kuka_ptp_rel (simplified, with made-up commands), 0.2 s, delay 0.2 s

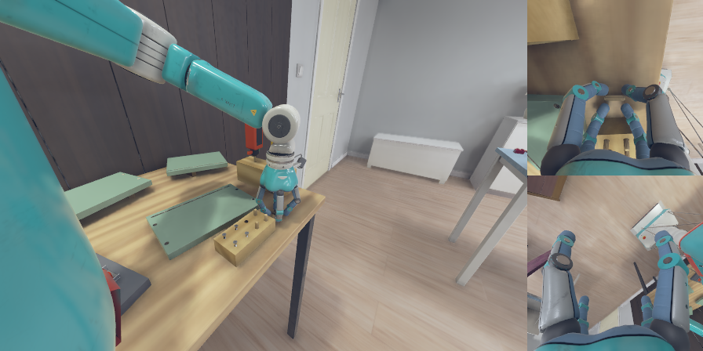R joints 9 147 4 83 -33 105 92, 305 -458 530, 0 0 -100, 0 100 0, 126, tips 0 -73 123, 72 0 123, 0 72 123, -72 0 123. L joints 66 64 -87 106 -102 66 15, 417 301 14, -1 1 -100, 73 -68 -1, 29, tips 0 21 123, 22 0 123, 0 -21 123, -21 0 123. Torso joints 442. Base. Head 46 26. Camera 141 66 287, 63 65 -43, 72 -70 0

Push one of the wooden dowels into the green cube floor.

L: GRIP(23.0)
L: SET_thumb({thumb_x 0.0, thumb_y -4.2, thumb_z -0.1})
L: SET_index({index_x -4.1, index_y 0.0, index_z 0.0})
L: SET_middle({middle_x 0.0, middle_y 4.9, middle_z 0.0})
L: SET_ring({ring_x 3.6, ring_y 0.0, ring_z 0.0})
